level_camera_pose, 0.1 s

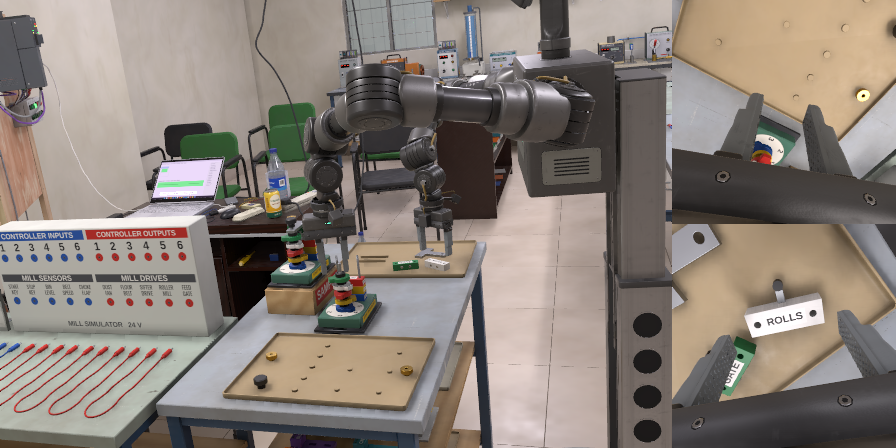R 212 682 2015, 0 100 0, 65 0 -76, 89. L -64 519 1484, 0 100 0, -100 0 1, 36. Base. Camera 746, -3 27 96, 99 12 0
R553671754500600500565500424089 L484630621500600500400500501036 B500500500

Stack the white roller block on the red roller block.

R553676753
